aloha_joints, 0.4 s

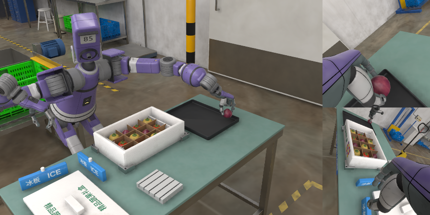R joints 146 99 -77 109 121 -93 -32, 359 -391 233, 0 1 -100, 62 78 0, 32, tips 15 23 124, 21 70 126, 4 70 126, -13 70 122. L joints 127 41 -98 47 57 -78 86, 690 474 69, 7 2 -100, -28 -96 -4, 28, tips 15 -18 124, 15 -77 125, 6 -44 64, -10 -42 56. Torso joints 301. Base. Camera 1586 -831 905, -66 60 -46, 69 72 -4
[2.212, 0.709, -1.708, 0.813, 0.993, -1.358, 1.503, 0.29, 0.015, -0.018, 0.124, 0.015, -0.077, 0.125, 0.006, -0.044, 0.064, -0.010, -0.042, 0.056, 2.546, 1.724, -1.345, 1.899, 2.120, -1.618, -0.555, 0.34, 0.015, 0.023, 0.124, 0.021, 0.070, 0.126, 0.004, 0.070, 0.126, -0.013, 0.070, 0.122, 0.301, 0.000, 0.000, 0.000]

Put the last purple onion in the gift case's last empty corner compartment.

[2.344, 0.792, -1.713, 1.162, 1.008, -1.544, 1.597, 0.13, 0.016, -0.030, 0.122, 0.016, -0.065, 0.123, 0.006, -0.044, 0.063, -0.010, -0.042, 0.056, 2.547, 1.724, -1.343, 1.898, 2.121, -1.619, -0.555, 0.34, 0.015, 0.023, 0.124, 0.021, 0.070, 0.126, 0.004, 0.070, 0.126, -0.013, 0.070, 0.122, 0.300, 0.000, 0.000, 0.000]
